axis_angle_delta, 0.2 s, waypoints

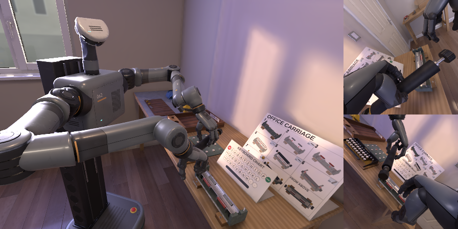R 565 -171 188, 1 -1 -100, 64 77 0, 47, tips 17 15 123, 26 79 124, 6 79 124, -13 40 66. L 585 56 192, -1 2 -100, -93 38 1, 30, tips 16 -25 123, 26 -72 125, 6 -72 125, -14 -43 56. Base. Camera 623 -660 630, -25 88 -41, 95 29 5

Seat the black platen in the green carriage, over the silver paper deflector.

right position: -4.5 -3.9 2.1; rotation: 0.00 0.17 0.98 4.5; gripper: 4.8; thumb: 0.0 0.0 0.0; index: 0.0 0.0 0.0; middle: 0.0 0.0 0.0; ring: 0.0 0.0 -0.1
left position: 2.3 -3.6 -1.3; rotation: 0.00 -0.05 1.00 16.0; gripper: 1.5; thumb: 0.3 -2.5 -0.9; index: -0.1 1.4 -0.3; middle: 0.0 1.2 -0.4; ring: 0.0 0.0 0.0
